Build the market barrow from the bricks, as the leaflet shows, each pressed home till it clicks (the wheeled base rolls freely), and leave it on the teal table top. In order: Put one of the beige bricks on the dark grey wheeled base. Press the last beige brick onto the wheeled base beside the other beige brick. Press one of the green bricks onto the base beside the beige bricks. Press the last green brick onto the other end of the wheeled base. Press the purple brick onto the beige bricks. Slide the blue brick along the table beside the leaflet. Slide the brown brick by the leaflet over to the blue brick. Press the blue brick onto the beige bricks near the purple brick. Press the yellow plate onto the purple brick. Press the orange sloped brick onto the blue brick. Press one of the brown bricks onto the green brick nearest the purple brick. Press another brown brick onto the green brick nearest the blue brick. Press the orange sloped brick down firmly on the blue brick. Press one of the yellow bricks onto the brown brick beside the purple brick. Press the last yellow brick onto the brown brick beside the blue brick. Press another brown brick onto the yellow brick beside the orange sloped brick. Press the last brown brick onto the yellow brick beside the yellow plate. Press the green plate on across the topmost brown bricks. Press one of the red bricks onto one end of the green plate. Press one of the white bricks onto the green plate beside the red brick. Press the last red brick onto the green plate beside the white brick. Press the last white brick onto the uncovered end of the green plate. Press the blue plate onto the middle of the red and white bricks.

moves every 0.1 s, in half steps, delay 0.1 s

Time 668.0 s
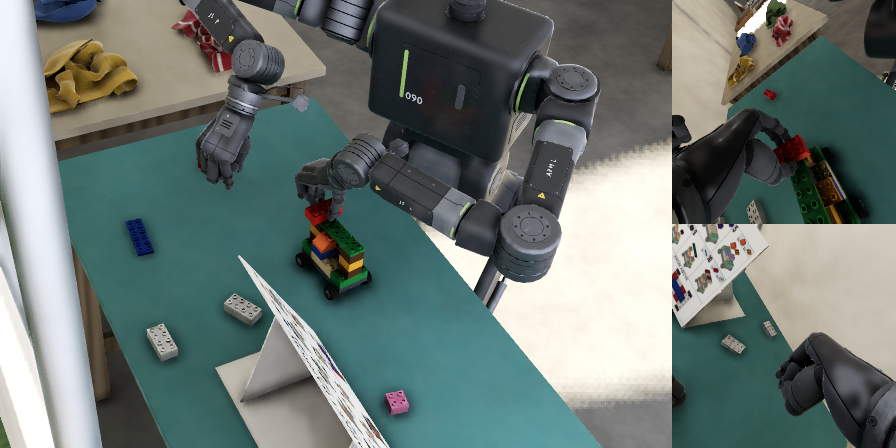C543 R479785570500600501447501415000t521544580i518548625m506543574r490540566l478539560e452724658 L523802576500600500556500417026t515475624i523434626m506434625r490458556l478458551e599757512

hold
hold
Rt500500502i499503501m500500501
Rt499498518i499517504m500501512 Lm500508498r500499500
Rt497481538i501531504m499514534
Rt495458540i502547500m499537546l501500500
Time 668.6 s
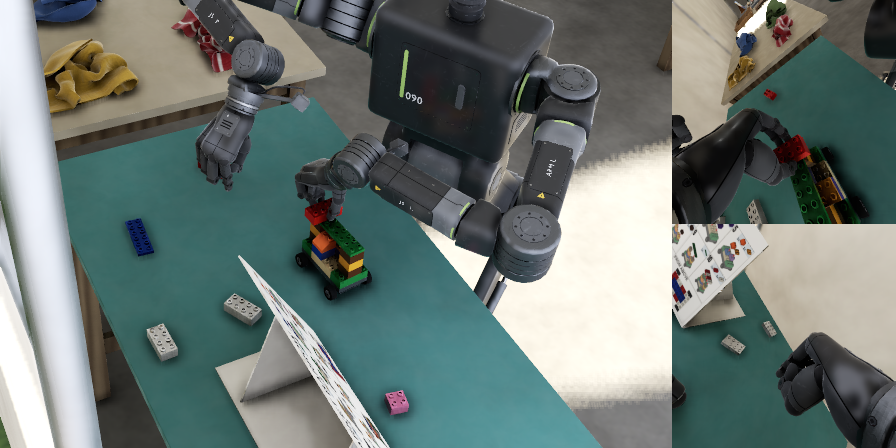C543 R479785570500600501447501415000t521544586i517553626m506543578r490540566l478539560e452724658 L523802576500600500556500417026t515475624i523434626m506434625r490458556l478458551e598757512

Rt495449523i505540496m501557535
Ri506527495m502548515
Rt499483498i505513497m502527502
Rt500493498m500510499
Rt500497499
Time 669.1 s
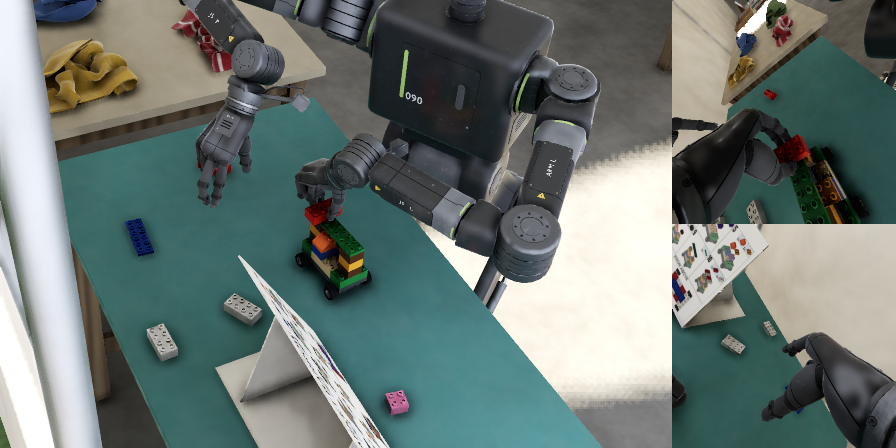C543 R479785570500600501447501415093t515492624i522600626m506601626r490540566l478539560e452724658 L523802576500600500556500417026t515475624i523434626m506434625r490457556l478458551e598757512

Rm500501500
R496506487500492500500t500506501i500493501m500494500 L505512497t502472490i499515495m499513495
R486520467500480500500t500509501i500487501m500488500 L505516497t502470490i499516495m499514495
R475536443500468500500t500508501i500493500m500488500e495506476 L505518497t502469489
R466548425500456500500t500506500i500496500m500495500e496502460
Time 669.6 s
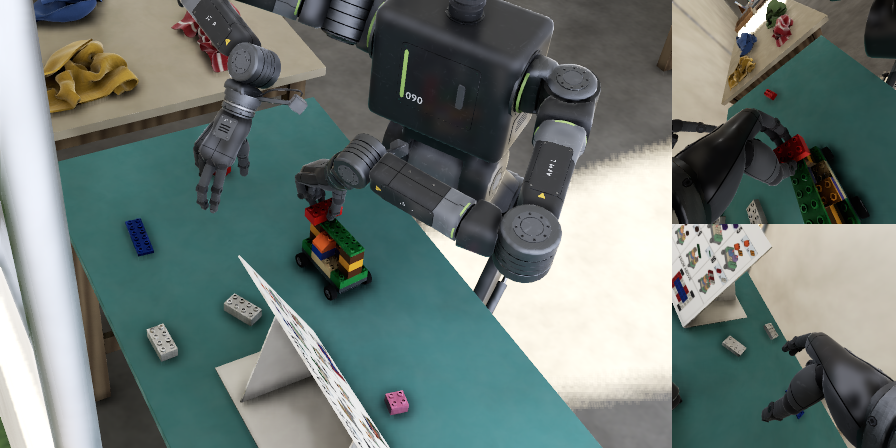C543 R478787567500600501452501412090t515494624i524597626m506600625r490540566l478539560e451724657 L523802576500600500556500417025t515475624i524435625m506434625r490457556l478458551e599757512

R461554414500450500500t500504501m500499500e495510447 L504512498t501484496i499508498m500507498
R457558410498448501500t500514501i499492501m500494500r500500498l501501498e494524441 L504504500t500501500i499500500m500501500
R457558410497448499500t500504500i500498500m500498500r500500499l501500500e496530431 L503498501i500499500m500499500
R459558411497448499500t500512500i500495500m500494500r500500498l500500499 Lt500501500i500498500m500498500
R460552413497450499500t500494499i500503499m500502500r500500501l500500501e503550419 L503496501t500501500i500498500m500497500
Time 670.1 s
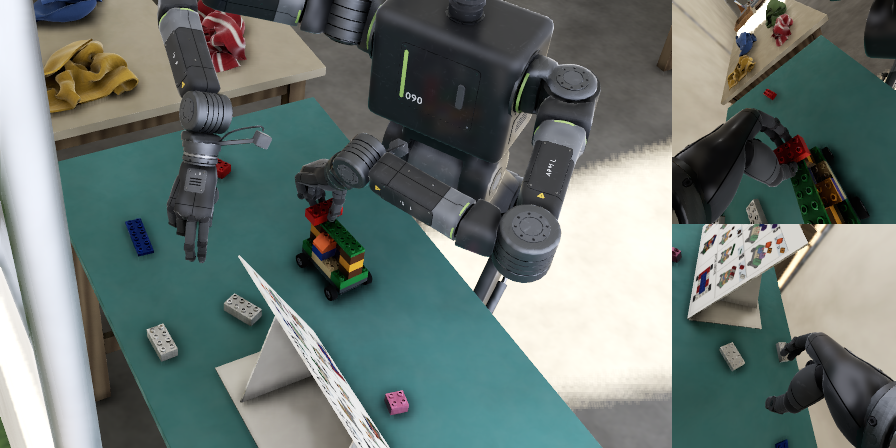C543 R468801547500600502492502400068t515507625i523590626m506591625r490540565l479539559e450728643 L523802576500600500556499417029t515478624i524434626m506434625r490457556l478458551e598757512

R460552413498450501500e508572419 Lt500502500i500497500m500497500
R462552416498452501500 L503488501t500507500i500491500m500492500r500501502l500502502
R466550421497454499500i500501500 L503474501t500505500r500502506l501503503
R471546430497458499500 L515460495t500502500r500501505l500501504
R477538442497466499500 L540452481i499499500r500501503l500500503e538468482
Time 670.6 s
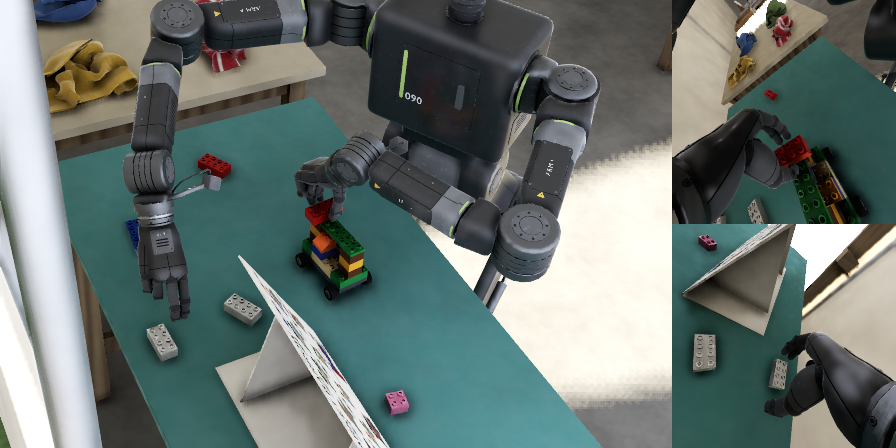C543 R457814526500600502533502406076t515501624i523592625m506592625r490540566l479539559e453744621 L523800576500600500556499417043t515483624i524425626m506426625r490458559l478460553e598755512

R485524460498476501500 L567458464m501499500r500500502l500500502
R495510480498488501500 L588480453r500500502l500500502
L599500448r500500502
L603512446r500500502l500500502
L598514446r500500502
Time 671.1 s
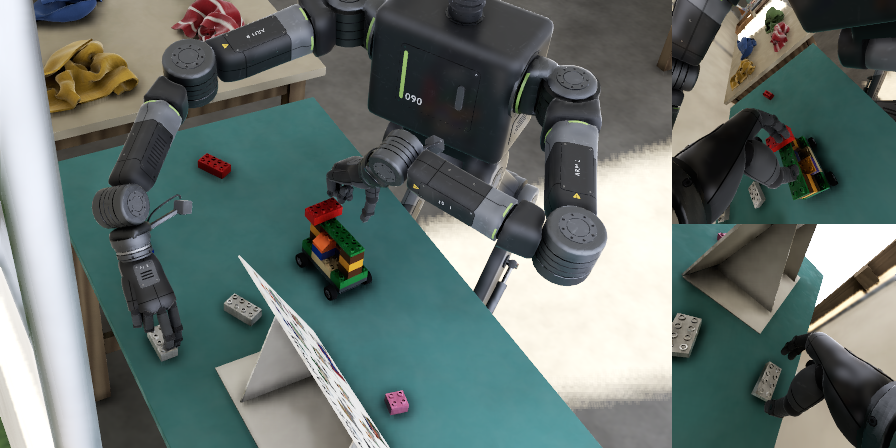C543 R454820517500600501549501413077t515501624i523593625m506593625r490540566l479539559e460753608 L539793567500600500556500417044t515483624i523424626m507424625r490459563l478460557e616752507

L593516449l501500502e617504508
L581514457r500501501e604498512
L566512466r500501501
L546508476
L523502489
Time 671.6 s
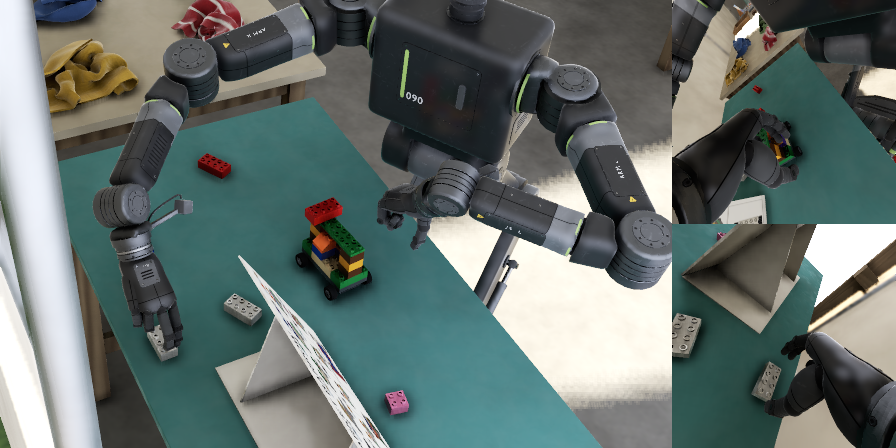C543 R454820517500600501549500413077t515501624i523593625m506593625r490540566l479539559e460753608 L559797556500600500556500417044t515483624i523424626m507423625r490459566l479460559e644753509

L508500498500500500500
L501500502
hold
hold
hold
R502496504
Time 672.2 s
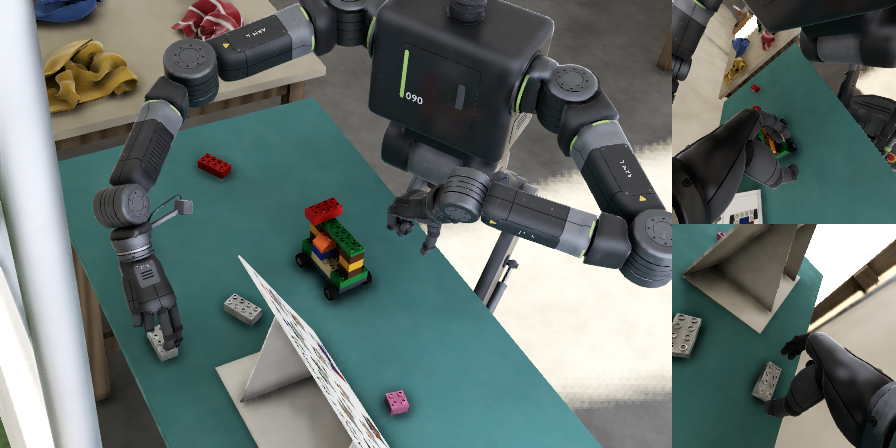C543 R454820517500600501549500413077t515501624i523593625m506593625r490540566l479539559e460753608 L563798554500600500556500417044t515483624i523424626m507423625r490460566l479460559e648753510

L499498503
hold
hold
hold
R501514502
R501528502
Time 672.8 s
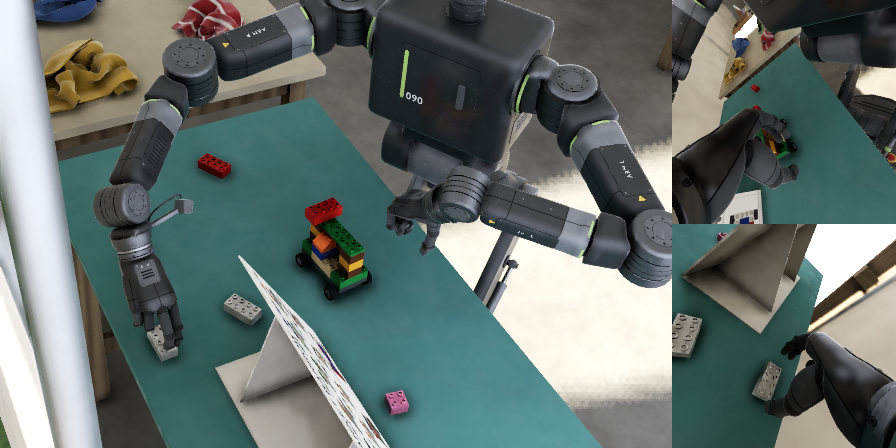C543 R454820517500600501549500413077t515501624i523593625m506593625r490540566l479539559e460753608 L563798554500600500556500417044t515483624i523424626m507423625r490460566l479460559e647753510

R502540504
R501538502
R501534502
R501522502t500504500i500496500m500497500
R501510502t500506500i500494500m500495500
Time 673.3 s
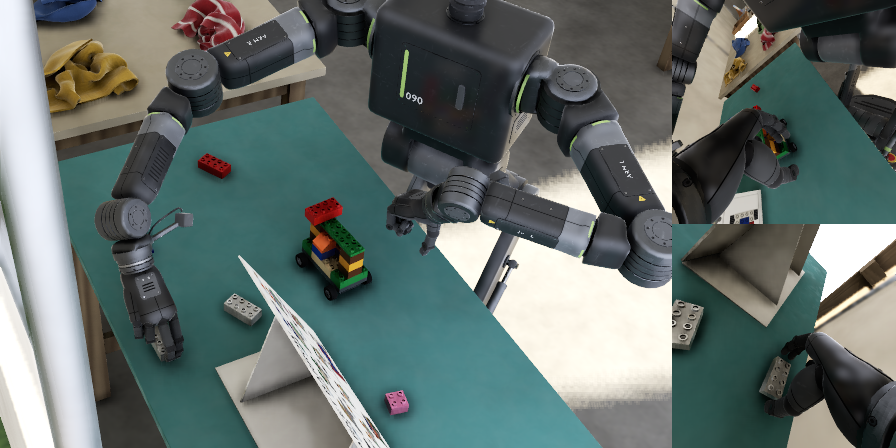C543 R454829517500600501549501413077t515501624i523593625m506593625r490540566l479539559e462758607 L563798554500600500556500417044t515483624i523424626m507423625r490460566l479460559e647753510

R501502502t500506500i500494500m500495500
Rt500505500i500494500m500495500
Rt500505500i500494500m500495500
Rt500505500i500494500m500495500
Rt500499500i500499500m500495500
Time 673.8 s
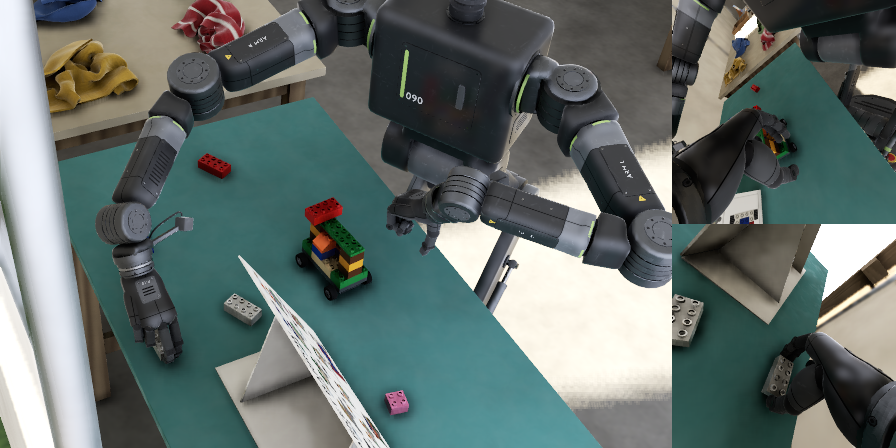C543 R454830517500600501549500413062t515508624i524584625m506585625r490540566l479539559e462760607 L563797554500600500556500417044t515483624i523424626m507423625r490460566l479460559e647753510

Rt500505500i500498500m500498500
Rt501516499i500494500m500495499r500500498l500500498
Rt501526497i499489499m500491498r500500497l501500497
R501494502t501526497i499487499m500489498r500500497
R504476503500498500500t502526496i499485498m500487497r500500497l501501497
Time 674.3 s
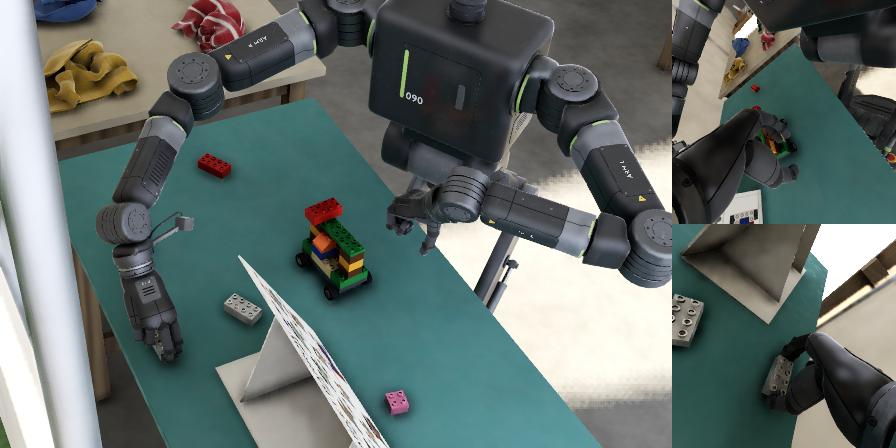C543 R454830517500600501549500413059t515510624i524583625m506584625r490540564l479539558e462759607 L563798554500600500556500417044t515483624i523424626m507423625r490460566l479460559e647753510

R511456508500494500500r500500497e485470511
R535440523498478501500t502526496r500500497l500500498e477460526
R561434544500462500500i499486499r500500497l500500498e473460537
R579436558500450500500e475466541
R585444561500446500500r500501497l500501498e481474534
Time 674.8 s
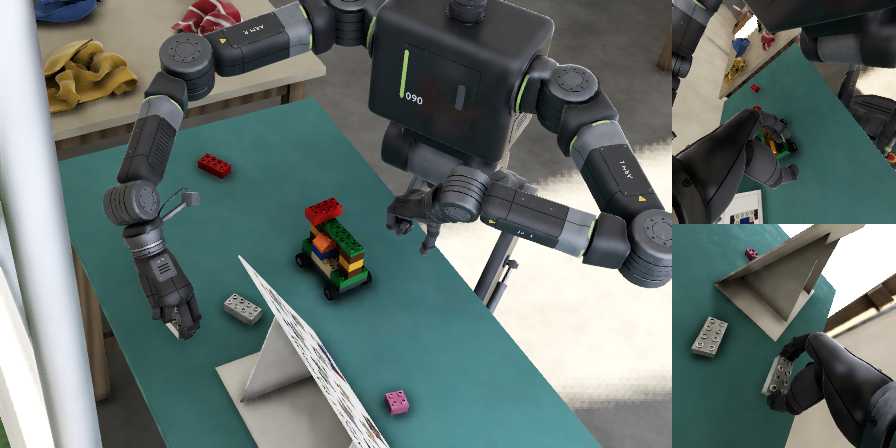C543 R462819523500600500564500423058t515510624i524583625m507583625r490540559l479540554e458753612 L563797554500600500556500417044t515483624i523424626m507423625r490460566l479460559e647753510

R590452563502442499500e486480527
R590454563502442499500e490482520
R590456563501442497500r500501499l500501499e493484514
R591456565501442497500e495482509
R593458564502442499500e499484503 L501498502
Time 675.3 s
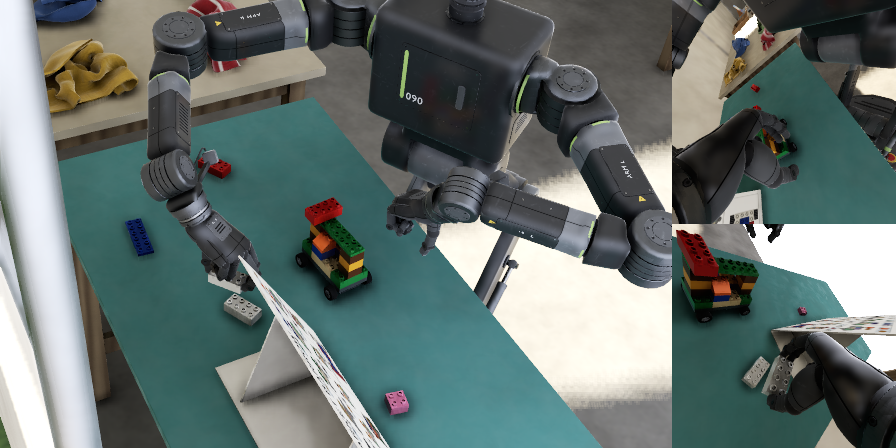C543 R484807538500600500593500462058t515510624i524582625m507583625r490541557l478541552e454747619 L563797554500600500556500417044t515483624i523424626m507423625r490460566l479460559e647753510

R591458565502440499500r499501499e501484497
R590456563502440499500e504484489
R591458565502442499500e507484481
R593458564502442499500e508484476
R592458562501442497500e512484470
